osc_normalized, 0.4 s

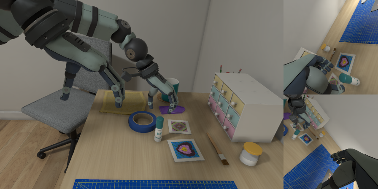R 502 -44 1034, 0 0 -100, 100 0 0, 81, tips 13 -10 103, 18 89 104, 3 90 105, -11 90 102. L 669 169 877, -1 1 -100, -94 34 1, 48, tips 13 -9 105, 18 -70 105, 3 -70 105, -10 -70 102. Camera 577 -349 1208, 5 88 -48, 100 -3 5

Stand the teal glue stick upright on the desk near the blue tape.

[0.000, 0.000, 0.000, 0.000, 0.000, 0.000, -1.00, 0.000, 0.000, 0.000, 0.000, 0.000, 0.000, 0.000, 0.000, 0.000, 0.000, 0.000, 0.000, 0.015, -0.012, -0.020, 0.000, 0.000, 0.000, -0.19, 0.000, 0.000, 0.000, 0.000, 0.000, 0.000, 0.000, 0.000, 0.000, 0.000, 0.000, 0.000]
